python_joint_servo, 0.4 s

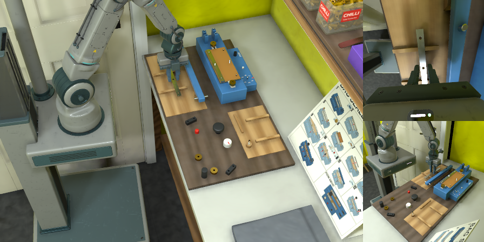R joints -20 27 7 126 -8 28 118, 419 179 42, 0 0 -100, 100 10 0, 22. Torso joints 467. Camera 217 -1179 1383, 11 64 -76, 98 -17 0
arm.servo_j([-0.350, 0.476, 0.131, 2.191, -0.133, 0.482, 2.059])
arm.gripper.move(0.022)
torso.move(0.467)

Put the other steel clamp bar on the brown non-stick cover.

arm.servo_j([-0.349, 0.479, 0.133, 2.191, -0.135, 0.479, 2.062])
arm.gripper.move(0.000)
